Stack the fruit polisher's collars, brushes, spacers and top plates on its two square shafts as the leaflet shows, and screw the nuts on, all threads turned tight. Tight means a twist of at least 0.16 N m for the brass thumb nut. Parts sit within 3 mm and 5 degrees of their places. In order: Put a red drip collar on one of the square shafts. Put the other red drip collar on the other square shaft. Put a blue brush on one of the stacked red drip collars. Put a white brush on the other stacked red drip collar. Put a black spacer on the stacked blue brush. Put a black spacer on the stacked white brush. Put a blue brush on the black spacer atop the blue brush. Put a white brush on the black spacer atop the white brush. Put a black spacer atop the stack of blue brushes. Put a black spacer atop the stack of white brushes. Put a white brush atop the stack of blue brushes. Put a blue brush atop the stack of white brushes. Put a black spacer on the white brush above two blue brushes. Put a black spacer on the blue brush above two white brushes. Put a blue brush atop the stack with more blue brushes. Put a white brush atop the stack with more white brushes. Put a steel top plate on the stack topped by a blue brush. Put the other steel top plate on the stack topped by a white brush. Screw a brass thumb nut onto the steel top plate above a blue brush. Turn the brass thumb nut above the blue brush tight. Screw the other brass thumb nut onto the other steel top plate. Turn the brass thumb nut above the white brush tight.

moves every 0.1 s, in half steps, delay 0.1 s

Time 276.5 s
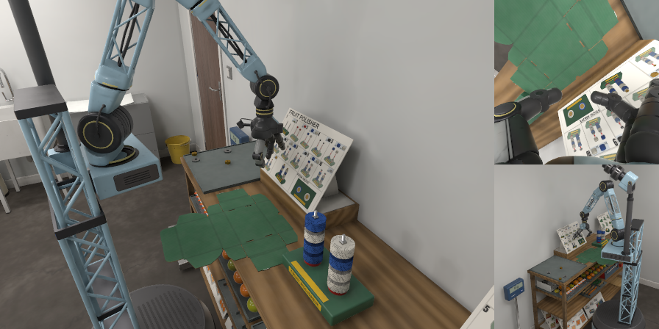C527 R515627513500600500539500592047t500463662i530624657m500533660r470622659e444469493

R461520601501516502500t500501497i500501499m500499500
R462520603500516500500t500502500i500498502m500495499r500501499
R463522605500518500500t500500498i500501500m500501500r500503497
R463522602502518499500t500500498m500502500
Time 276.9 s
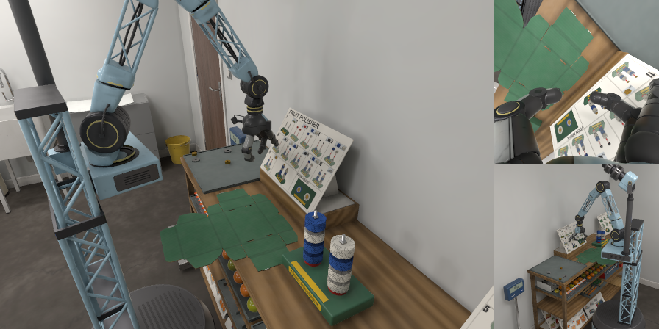C527 R507632535500600500550500586046t500463661i530624658m500532660r470622660e444470504

R465522601502518499500i500501499r500504496
R463520602502518499500t500500498r500504496
R463522605501518502500
R465522604501518502500r500505496
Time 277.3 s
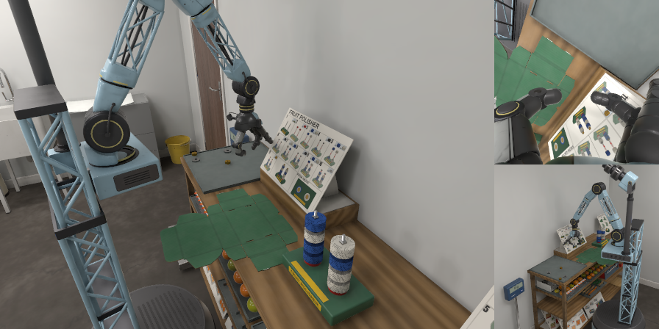C527 R498637559500600500563500577048t500463658i530624657m500534660r470622660e444474520

R465522601500518500500
R465524601502518499500r500503497
R465524604502518499500
R466524603502518499500r500499500
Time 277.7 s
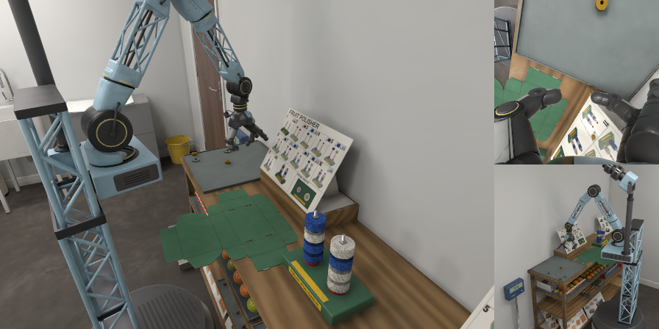C527 R492642578500600500572500569048t500463658i530625657m500534660r470625656e444477531

R466524603500518500500
R466524603500518500500
R467526604502518499500r500501500
R469528603502518499500r500500501
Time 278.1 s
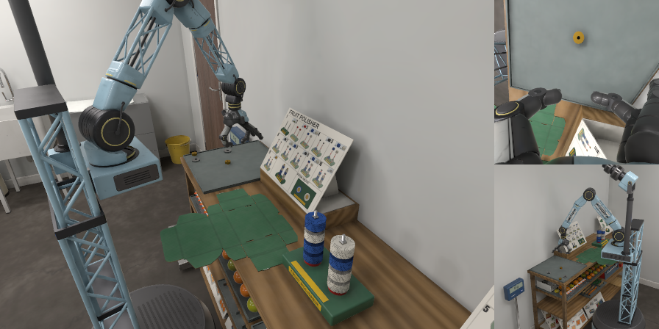C527 R483647603499600500582501557048t500463658i530625657m500534660r470625656e440485551

R468528602502516499500r500500501
R468528602502516499500
R468528602502518499500
R471532602502518499500r500501499
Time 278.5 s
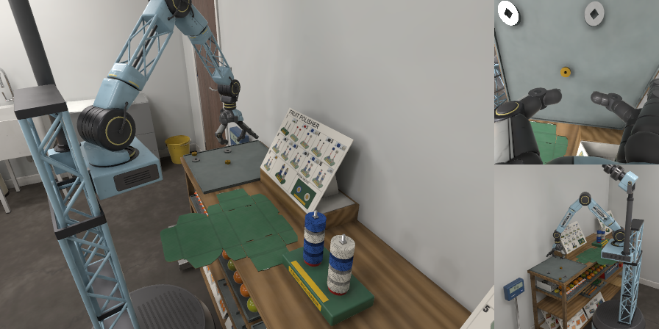C527 R477653625499600500589501545048t500463658i530625657m500534660r470624658e436494566

R471534602502518499500
R471536599502518499500
R474538593502518499500
R477542582502516499500
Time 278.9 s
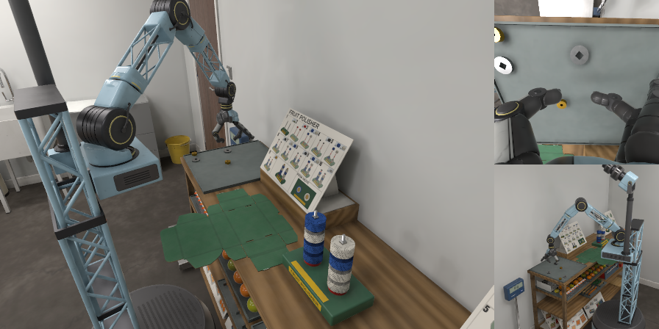C527 R471660644499600500594501534048t500463658i530625657m500534660r470623658e433502577

R484538560502510499500
R491530534
R497518514502502499500
R498508504
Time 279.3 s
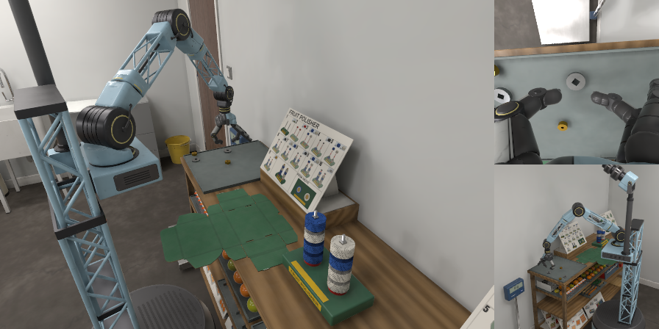C527 R468668655500600499596501528048t500463658i530625657m500534660r470623658e430513587

hold
hold
R502500499
hold
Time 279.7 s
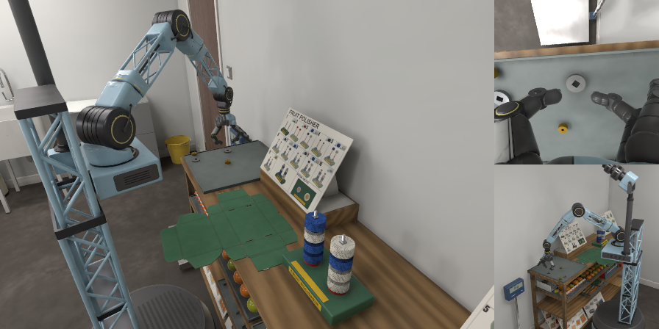C527 R468668655500600500596500528048t500463658i530625657m500534660r470623658e430514587

hold
R500508500
R499520498
R501532497500498500500
R501540497
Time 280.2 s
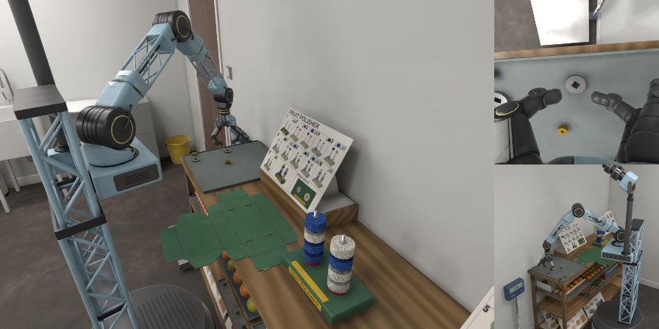C527 R468670655500600500596500528048t500463658i530625657m500534660r470623658e430515588

R501542497
R499536498
R499526498
R500514500
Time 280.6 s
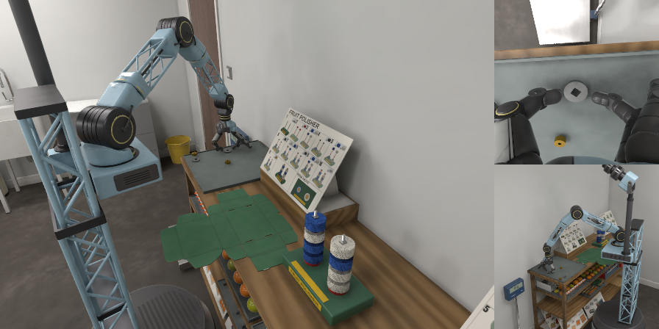C527 R468679655500600500596500529048t500463658i530625657m500534660r470623658e432520591

R502506499
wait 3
Rm500501501
Rt500501500m500499501
Rt500505500m500495501
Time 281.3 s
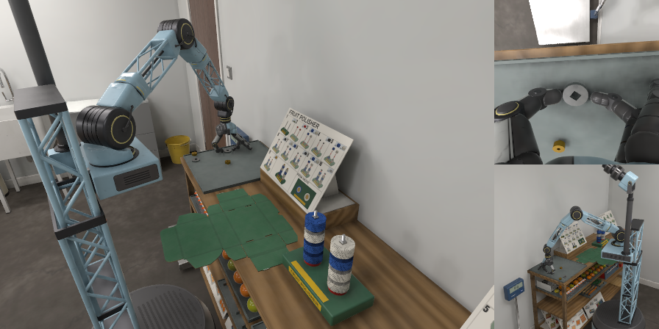C527 R468680655500600500596500528048t500463658i530625657m500534660r470623658e432521591

hold
Rm500495500
Rt500504500m500495500
Rt500502499m500497499r500501499
Rt500505498i500495505m500493497r500498502
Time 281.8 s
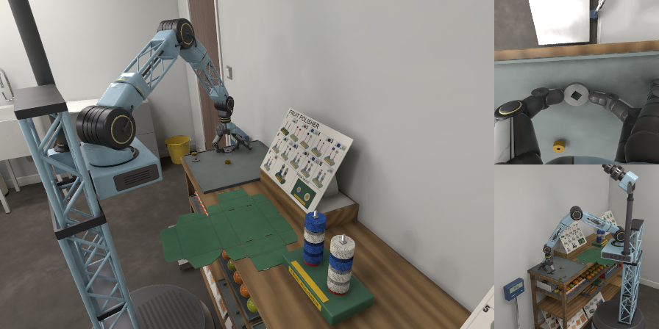C527 R468680655500600500596500528039t500467658i530625657m500530660r470623658e432521591

Rt500507497i500493506m500489495r500494505
Rt500507497i500493506r500491507
Rt500508498i500490508m500489496r500490507
Ri500491507r500492506
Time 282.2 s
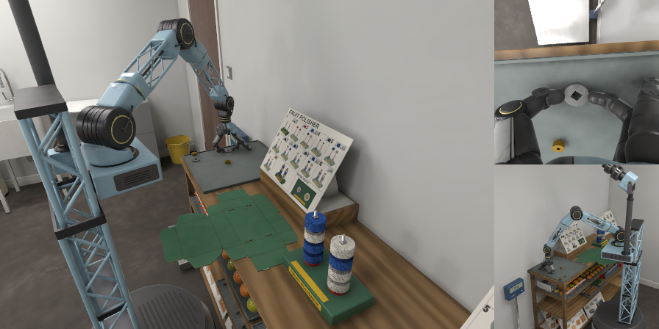C527 R468680655501600500596499528037t500468657i530618663m500529659r470617664e432521591

R494500499m500489496r500494505
R496498498t500505498m500492498
R498488497t500504498i500498501m500493498r500499501
R501472490499498503500
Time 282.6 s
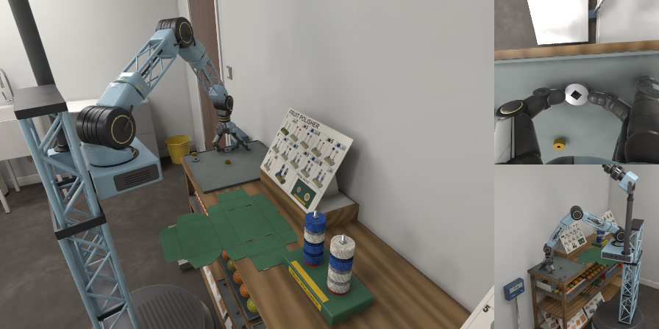C527 R468679655501600500596499529036t500469658i530611668m500528659r470611668e431520591

R508456464499494503500t500505498m500492498
R514448434499492503500t500507497m500490497
R521450410499492503500
R523454402500492500500t500509496i500503498m500489496r500499500
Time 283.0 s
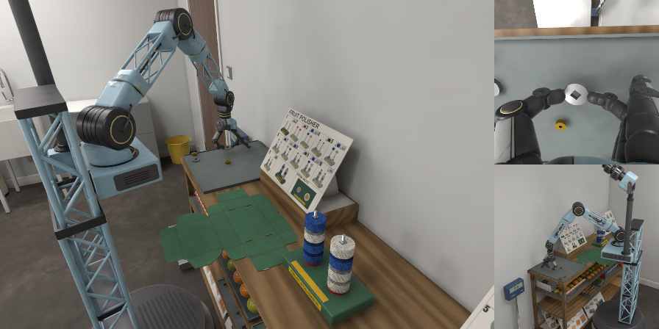C527 R470670645500600500595500533036t500469658i530606672m500527659r470610669e433512585

R523460399500492500500
R526462400498490501500
R528464399498490501500
R528466399498490501500i500502498m500489497r500504497
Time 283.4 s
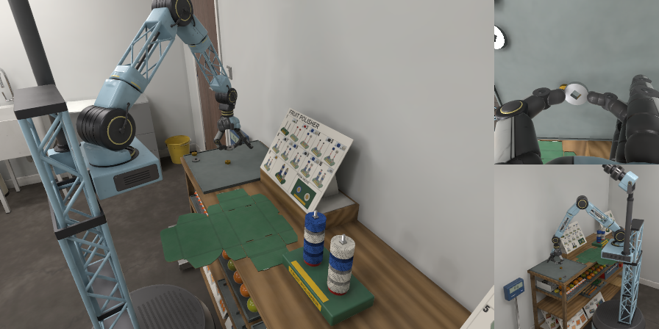C527 R476661621500600501592499540035t500469658i530606672m500527659r470603673e438496568

R527466397498492501500
R529468398498492501500
R529468398498490501500
R529470398498490501500
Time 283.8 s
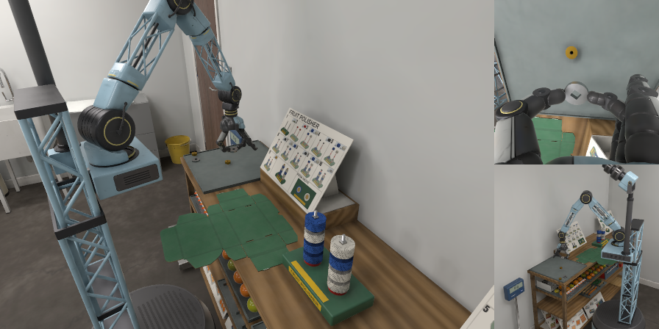C527 R482654599500600501589499546035t500469658i530602674m500527660r470602674e442487553

R531470397498492501500
R532470398498492501500
R532470398498490501500
R532472398498490501500
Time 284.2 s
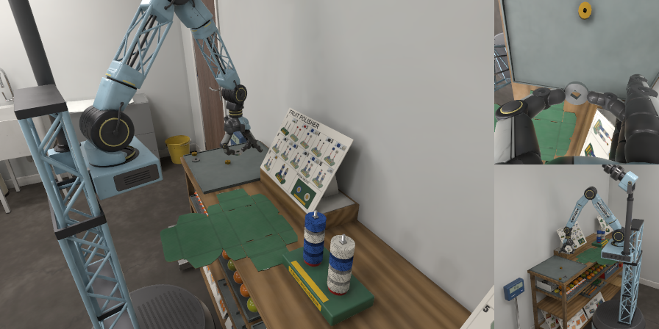C527 R489648578500600500585500552035t500469658i530602674m500527660r470602674e444480538

R532474398498492501500
R533472400500492500500
R535472399500490500500
R534472397498490501500
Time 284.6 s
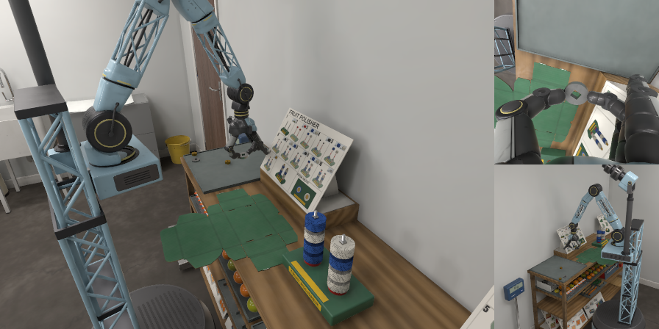C527 R496642556500600501581499558035t500469658i530602674m500527660r470602674e445475522

R535474399498492501500
R535474399498492501500
R537474398500492500500
R537474398500490500500
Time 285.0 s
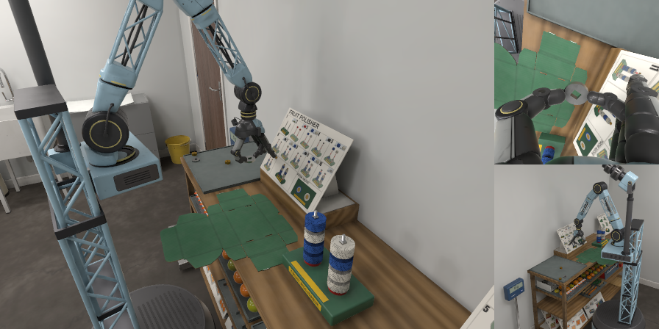C527 R503637537500600500578500563035t500469658i530602674m500527660r470602674e445472512

R538476400498490501500
R539476401497492499500
R539476401497492499500
R538476400500490500500
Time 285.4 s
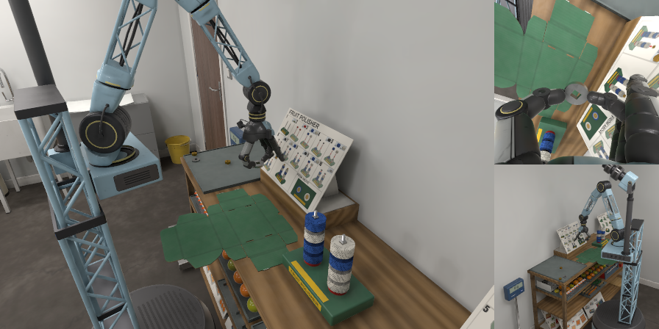C527 R511632516500600500573500568035t500469658i530602674m500527660r470602674e444470500

R539476399500490500500
R540478400500492500500
R541478402498492501500
R540478400497492499500
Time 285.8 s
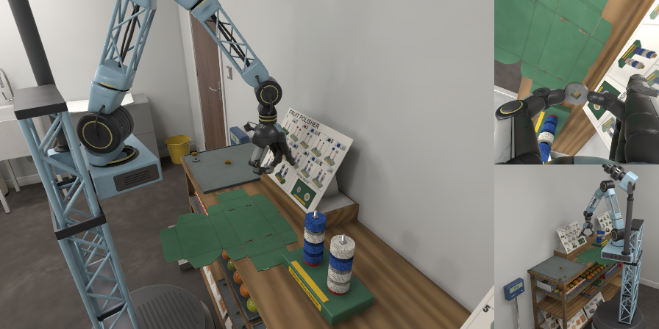C527 R521627492500600500568500574035t500469658i530602674m500527660r470602674e445470488

R542478399499490498500
R543480401500490500500e512510449
R543480401500492500500
R545482400500492500500
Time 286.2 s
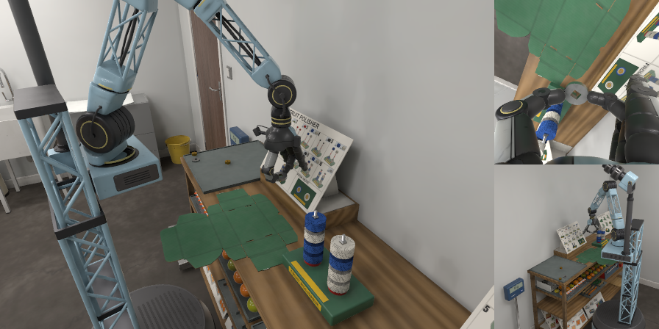C527 R529623473500600500563500578035t500469658i530602674m500527660r470602674e447472480

R544484402499492498500
R546486401499490498500
R546488401500490500500
R547490403500492500500
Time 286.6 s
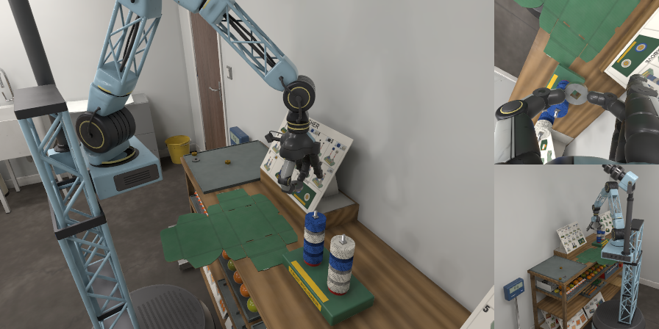C527 R540619449500600501556500583035t500469658i530602674m500527660r470602674e453477468

R543498412497492499500
R539506427497494499500
R526512452499496498500
R514516474
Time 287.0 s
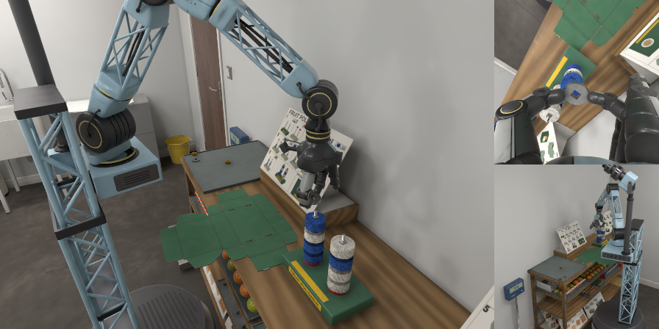C527 R548620434499600501553500585035t500469658i530602674m500527660r470602674e458483460

R505510490
hold
hold
hold
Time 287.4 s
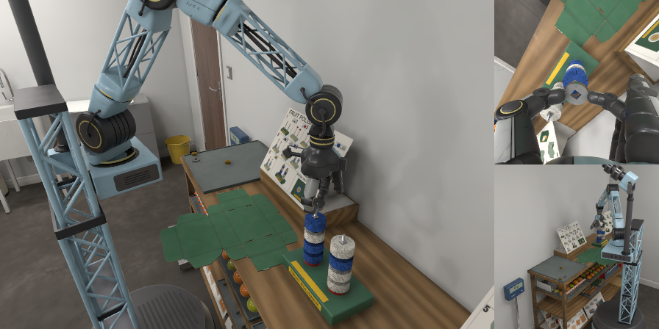C527 R549622432500600500552500585035t500469658i530602674m500527660r470602674e460484459

hold
R498506501492500503500
R497516499484500505500
R498524501485500507500
